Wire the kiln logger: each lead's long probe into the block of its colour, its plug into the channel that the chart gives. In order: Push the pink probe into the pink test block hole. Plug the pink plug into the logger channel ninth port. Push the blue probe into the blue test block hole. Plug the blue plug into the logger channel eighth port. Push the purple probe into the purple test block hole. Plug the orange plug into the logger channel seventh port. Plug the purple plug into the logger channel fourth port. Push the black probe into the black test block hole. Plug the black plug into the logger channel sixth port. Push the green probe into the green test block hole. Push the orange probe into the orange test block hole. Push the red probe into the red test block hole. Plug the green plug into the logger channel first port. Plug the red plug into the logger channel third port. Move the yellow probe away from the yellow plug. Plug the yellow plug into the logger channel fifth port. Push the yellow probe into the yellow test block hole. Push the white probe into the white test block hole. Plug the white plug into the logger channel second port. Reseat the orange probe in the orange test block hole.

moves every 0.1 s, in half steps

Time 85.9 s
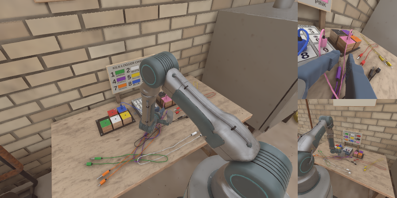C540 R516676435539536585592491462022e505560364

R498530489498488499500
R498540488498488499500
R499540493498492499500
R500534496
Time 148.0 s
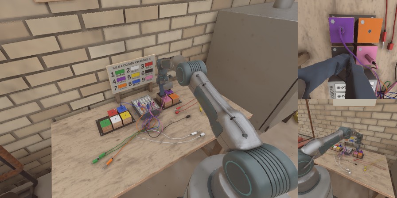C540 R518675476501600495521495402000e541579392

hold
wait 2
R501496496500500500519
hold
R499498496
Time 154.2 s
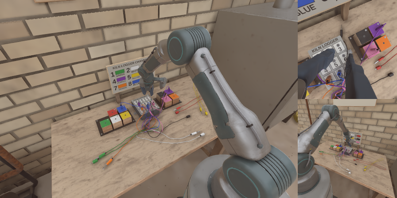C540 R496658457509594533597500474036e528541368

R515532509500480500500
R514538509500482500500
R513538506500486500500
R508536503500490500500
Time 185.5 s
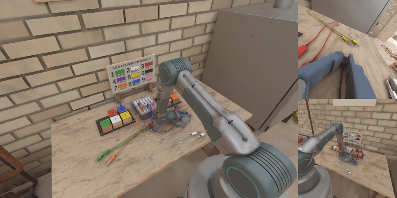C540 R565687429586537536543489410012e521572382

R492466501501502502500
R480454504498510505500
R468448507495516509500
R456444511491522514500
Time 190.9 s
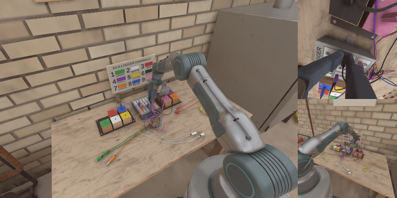C540 R496675457480597484554497416012e536569387

hold
hold
R504512493
R500502496498500496510
R500500496498500496506
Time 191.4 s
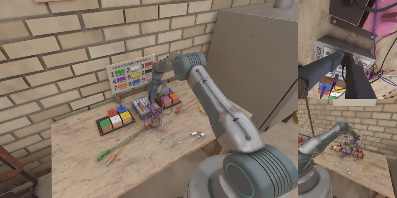C540 R496675457481597483554496416012e536569387

hold
hold
hold
R502494497
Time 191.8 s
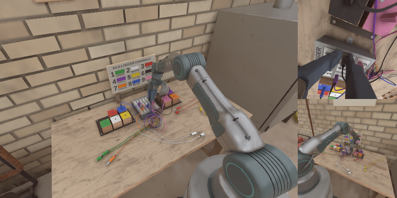C540 R497675457482597483554495416019e536569387

R504486498
R507468497
R508450495500502500500
R504428491
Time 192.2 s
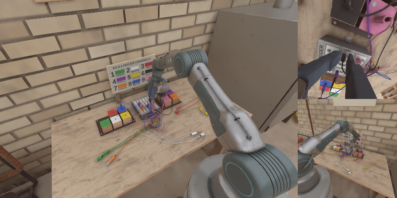C540 R498668457482597483553495415019e537565386

R495418482499506502500
R479426465493522503500
R468444449485538505506
R461460442479548505500
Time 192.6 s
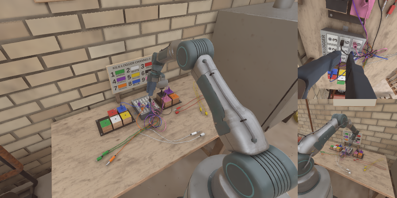C540 R494656451477596482540492409019e538553381

R458468442476552505535
R456474438475552504500
R456476436472552504500
R456478436471550502500
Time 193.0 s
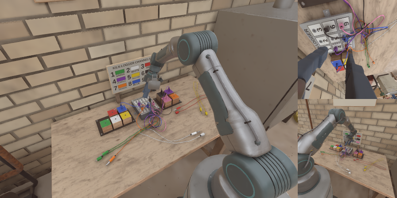C540 R484650437465590475500474404054e537546376

R456480436470548501500
R456482437468548500500
R456484436467548499500
R457486436467548498500
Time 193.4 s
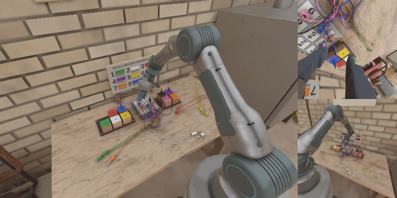C540 R476647426457585470472456415054e535540371

R457486437467546497500
R457488438465544496500
R456490438465544494500
R458492437464544493500
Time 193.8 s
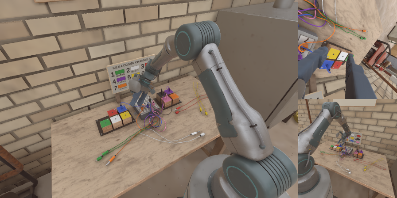C540 R466645412449578465443438446054e533537367

R458492437463544491500
R459492440462542491500
R459496439462542491500
R460498439461540491500
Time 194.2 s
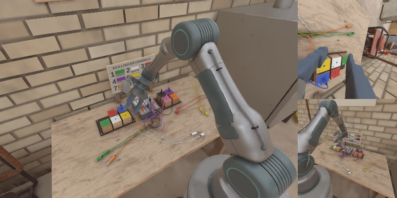C540 R458644402443573462429433479054e530534363

R458498438461540489500
R460500440461538487500
R460502440460538485500
R459504440458538485500
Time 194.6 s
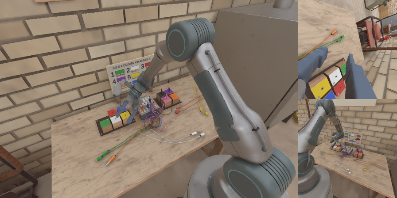C540 R449645389438567459422440519054e526533360

R459506440459536484500
R461510441459534484500
R463514443459534483500
R468516449458532482500
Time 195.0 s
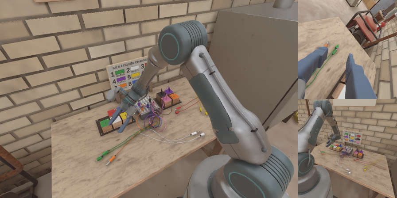C540 R441648377435562456426460554054e520534357

R472520455461530481500
R475526460467524482500
R478532462474518485500
R486534473484512491500
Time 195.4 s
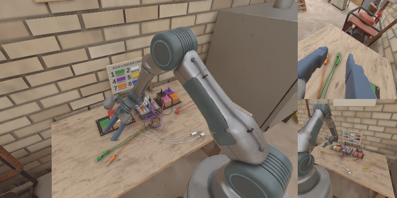C540 R434654368435559452434487574054e515538356

R493532486
R500522493
R501510497500500500500
hold
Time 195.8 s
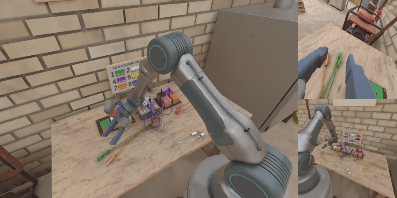C540 R433659367434559452435489576054e512542357

R502498499
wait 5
R506496501
hold
hold
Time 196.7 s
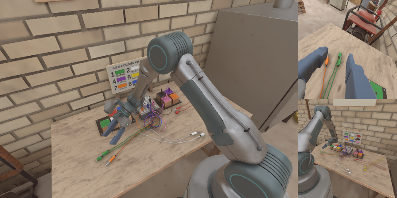C540 R434659367434559453435489575054e512542357

hold
R500504496498500501488
R497510495498500504500
R493522493495500508500
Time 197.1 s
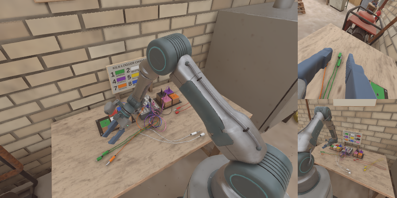C540 R433660367434558452435489576042e511543358

R489534490492500510500
R485544486489500513500
R481550483487500514500
R482550483488502515500
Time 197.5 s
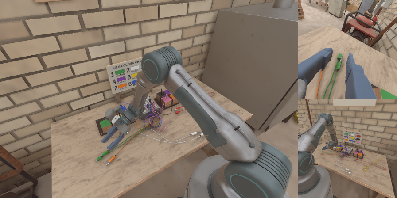C540 R429670364429547447436489576042e507554363

R482548486489502514500
R486540488492502512500
R490530491492500509500
R495518491495500505500
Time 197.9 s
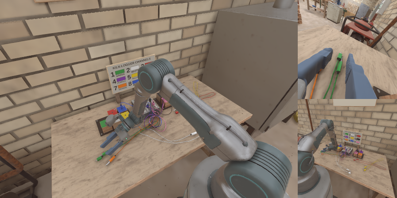C540 R426678361426538445437489577042e502567366

R497508495
R500502498
hold
hold
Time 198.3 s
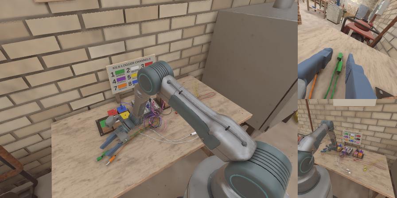C540 R426679361425538445438489577042e502569367

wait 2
R502506498500500502481
R502518498
R502530498
R502532500
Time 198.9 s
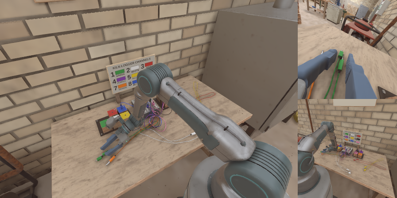C540 R425683361425537445438488577022e501572367

R502526498
R502514500
R502506498
R502504500500500500500
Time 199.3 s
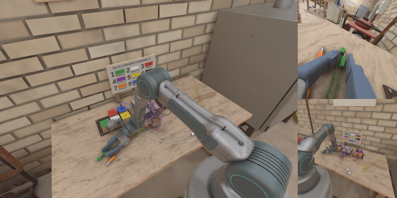C540 R425687361425537445438489577022e500576368

hold
R502504500500500500497
hold
R502504500502500500493
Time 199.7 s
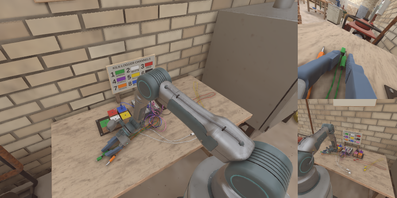C540 R426687361425536444437490577021e500577368

R500504502
hold
hold
R500502502502500502484
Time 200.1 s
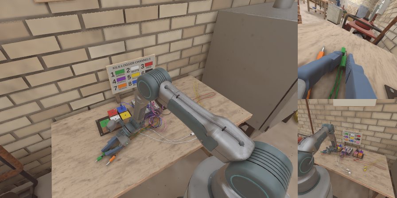C540 R426687360425537444437490577014e500577368

hold
hold
R502502500
hold
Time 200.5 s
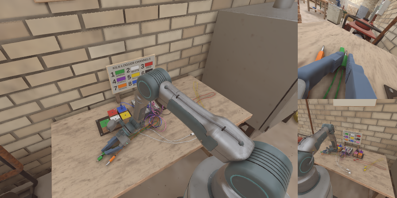C540 R425688361425536444437489577011e500577368

hold
hold
hold
hold
